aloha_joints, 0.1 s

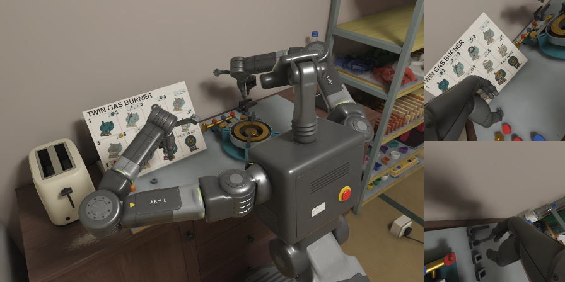R joints 128 23 -125 76 79 -83 93, 646 -247 143, -3 -15 -99, 69 -72 9, 22, tips 15 28 124, 23 66 125, 6 65 125, -10 40 66, -21 39 60. L joints 104 74 -71 132 81 -80 44, 422 251 168, 0 0 -100, -97 26 0, 34, tips 15 -23 124, 23 -71 126, 6 -71 126, -10 -40 66, -22 -39 60. Torso joints 185. Base. Camera -426 557 847, 71 -40 -59, -53 -85 -5
[1.815, 1.293, -1.241, 2.298, 1.418, -1.390, 0.766, 0.35, 0.015, -0.023, 0.124, 0.023, -0.071, 0.126, 0.006, -0.071, 0.126, -0.010, -0.040, 0.066, -0.022, -0.039, 0.060, 2.226, 0.400, -2.186, 1.333, 1.375, -1.454, 1.628, 0.23, 0.015, 0.028, 0.124, 0.023, 0.066, 0.125, 0.006, 0.065, 0.125, -0.010, 0.040, 0.066, -0.021, 0.039, 0.060, 0.185, 0.000, 0.000, 0.000]

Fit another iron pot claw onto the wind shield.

[1.812, 1.293, -1.244, 2.298, 1.415, -1.388, 0.766, 0.35, 0.015, -0.022, 0.124, 0.023, -0.072, 0.126, 0.006, -0.071, 0.125, -0.010, -0.040, 0.066, -0.021, -0.039, 0.060, 2.200, 0.466, -2.177, 1.315, 1.317, -1.239, 1.298, 0.23, 0.015, 0.029, 0.124, 0.023, 0.066, 0.125, 0.006, 0.066, 0.125, -0.010, 0.040, 0.066, -0.021, 0.039, 0.060, 0.186, 0.000, 0.000, 0.000]
